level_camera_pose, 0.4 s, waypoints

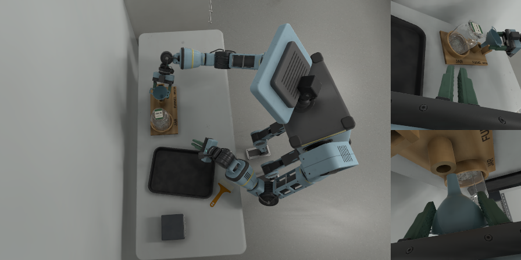R -208 1440 747, -19 61 -77, 97 0 -24, 71. L -17 1376 440, -68 50 54, 32 -46 83, 8. Base. Camera 1562, -1 94 35, 100 1 0
R448860437481561423597500476071 L496844360432550554532454583008 B500500500

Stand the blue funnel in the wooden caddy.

R446861438479561423597502475061 L496844360432550554532454583009
